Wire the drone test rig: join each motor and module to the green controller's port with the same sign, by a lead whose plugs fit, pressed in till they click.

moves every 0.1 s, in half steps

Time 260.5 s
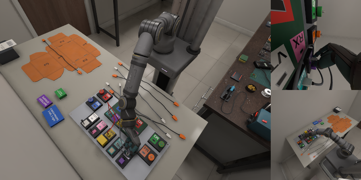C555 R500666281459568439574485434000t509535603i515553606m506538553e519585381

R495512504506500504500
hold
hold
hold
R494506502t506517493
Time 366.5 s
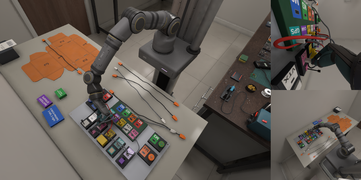C555 R466661311471572437582485445000t510535604i514541605m506537555e501583397

R493532503498496496500t505521490m500500498
R490536502
R492536501501498497500m500501498
hold
R493536499
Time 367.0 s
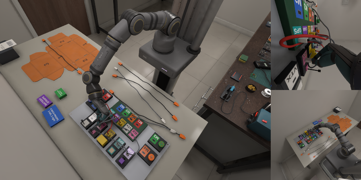C555 R466661311474571434583481447000t509537603i514542605m506538553e499585397

hold
hold
hold
R493536499
R491538500
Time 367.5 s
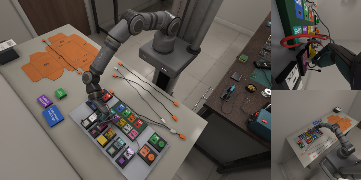C555 R466662312474570434583481447000t509537603i514542605m506538552e499586397

R490538502
R488538503
R490536498
R491536493t506518492
R493536490
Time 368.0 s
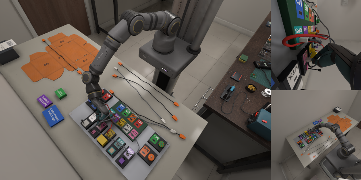C555 R465662312474570434583481447000t509538603i514542605m506538552e499586397

hold
R499536492
R502536495
R504536498
R504536500
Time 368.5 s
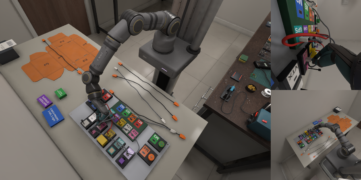C555 R465662312474570434583481447000t509538603i514542605m506538552e499586397

R501536502
R498536501
R497536497
hold
R498536494
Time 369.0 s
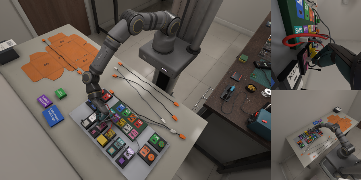C555 R465662312474570434583481447000t509538603i514542605m506538552e499586397

hold
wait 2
R499518498
R500502500
R500498500t505511495i503485493m500499502
Rt504498499i500499498m500498506
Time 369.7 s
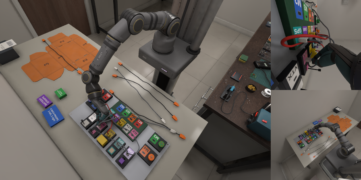C555 R465661312474572435583482447000t509537603i514542605m506537553e500584397

Rt504490501i499509500m500500507
Rt504488501i499511500m500501506
R497500499t503490502i499512501m500500502
Rt500495501i498511501m500500502
Rt500499501i499506501
